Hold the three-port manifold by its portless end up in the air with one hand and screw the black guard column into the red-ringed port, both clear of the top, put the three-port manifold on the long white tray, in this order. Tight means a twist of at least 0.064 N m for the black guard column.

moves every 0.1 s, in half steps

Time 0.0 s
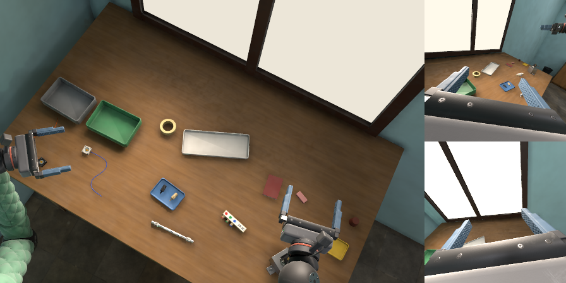C568 R572766320528519594596502471110e615820178 L409807362596513526527500404110e344919314

R498496497 L497498499
R498494497 L497496499
R496488498e500488500 L496490498e502492499
R497480499e500478500 L498480497e503484498
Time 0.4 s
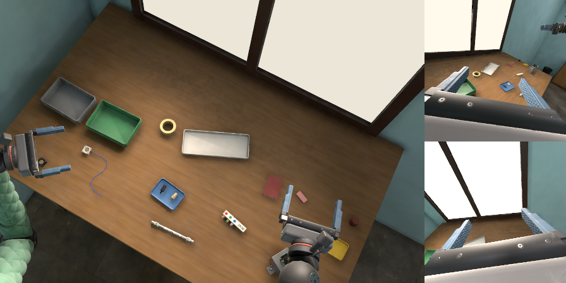C568 R572765320528519594596503471110e615819178 L409805362596514526527500404110e344918314

R496470498e500472500 L498472497e503474498
R498464497e500466500 L497464499e503468498
R498456497e499456498 L497458499e502460499
R499448498e499442496 L497448499e501452504
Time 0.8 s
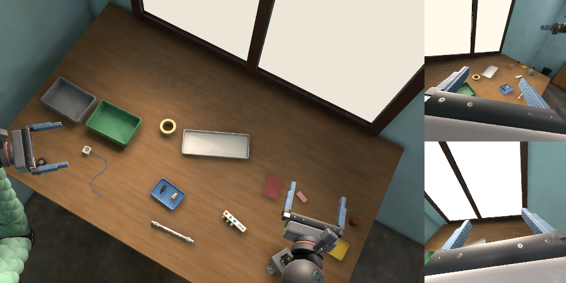C568 R572757320528519594596503471110e615812178 L409797362596514526527500404110e344911314

R496444498e500432493 L496444498e499450510
R496444498e501436494 L497446499e501452509
R496450498e501444497 L497452499e501456504
R499458498e500456500 L497458499e502460499
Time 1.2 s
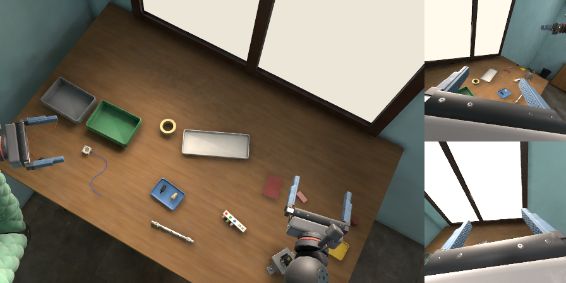C568 R572746320528519594596502471110e616799177 L409787362596514526527500404110e344901316

R499456498e500456500 L498456497e503460498
R498454497e500454500 L498456497e503458498
R498450497e501448497 L497452499e503456501
R496452498e501450497 L497452499e501456502
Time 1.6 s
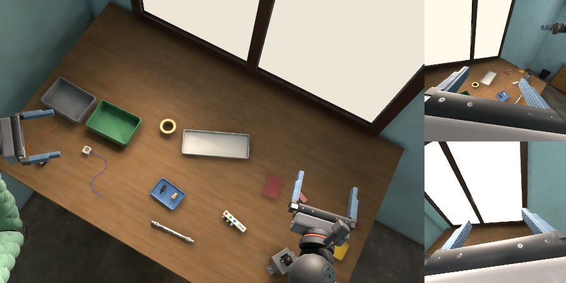C568 R572737320528519594596503471110e615790177 L409777362596514526527500404110e344891316

R496456498e500456500 L496456498e502458499
R496456498e499454498 L496456498e503460501
R499456498e501454497 L497456499e504460499
R498454497e501452497 L497454499e503458501
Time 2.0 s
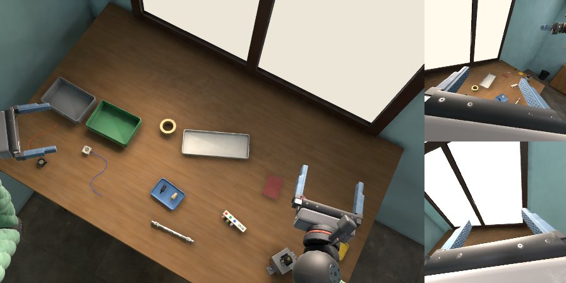C568 R572728320528519594596503471110e615781177 L409768362596514526527500404110e344882316

R498456497e500456500 L496458498e503460498
R496456498e500458500 L496458498e502460496
R496456498e500456500 L497458499e503460498
R496452498e501450497 L497454499e503456501
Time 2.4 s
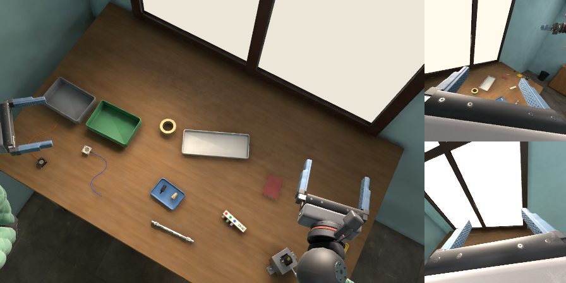C568 R572719320528519594596503471110e615772177 L409759362596514526527500404110e344873316

R498454497e501452497 L496454498e503458501
R498454497e499454498 L496454498e503458501
R496454498e501450497 L496454498e503458501
R496452498e501446497 L497452499e503456501
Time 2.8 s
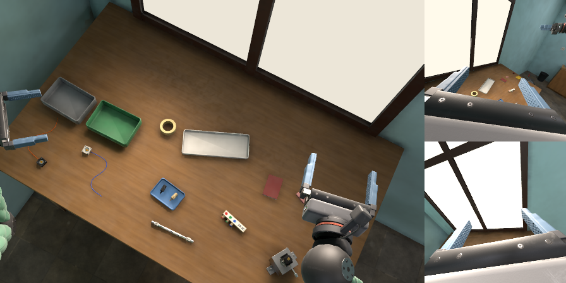C568 R572709320528519594596503471110e615762177 L409750362596514526527500404110e344864316

R498454497e500454500 L497456499e503458498
R498454497e500456500 L496456498e503460498
R498454497e499452498 L496456498e503458501
R496454498e501450497 L496454498e503458501
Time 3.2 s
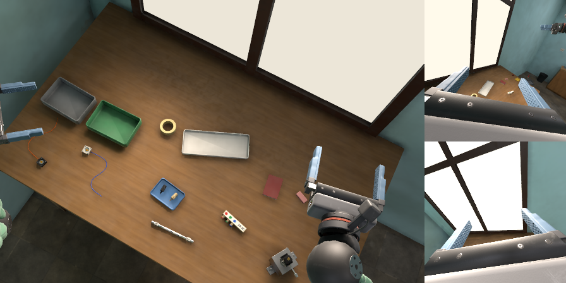C568 R572700320528519594596503471110e615753177 L409741362596514526527500404110e344855316

R496460498e501460502 L497460499e504462495
R496464498e499474506 L497466499e506466487
R498474497e499482506 L496476498e505476490
R498484497e500486500 L496484498e502486496
